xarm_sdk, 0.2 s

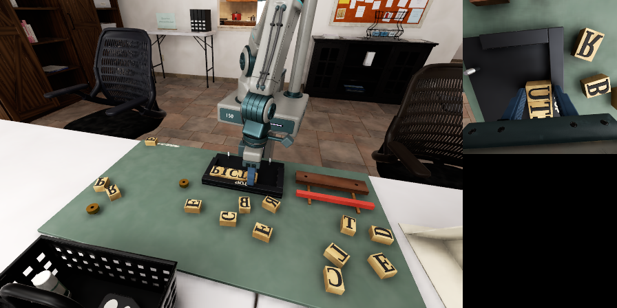R 445 131 49, 0 0 -100, 99 16 0, 48. Base. Camera 927 263 476, -75 -32 -57, -40 92 1
arm.set_servo_cartesian([444.9, 130.9, 49.4, -179.9, 0.0, 99.3])
arm.set_gripper_position(370)
base.move(0.0, 0.0, 0.0)

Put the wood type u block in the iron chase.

arm.set_servo_cartesian([444.2, 131.0, 51.3, -179.9, 0.0, 99.3])
arm.set_gripper_position(432)
base.move(0.1, 0.0, 0.0)
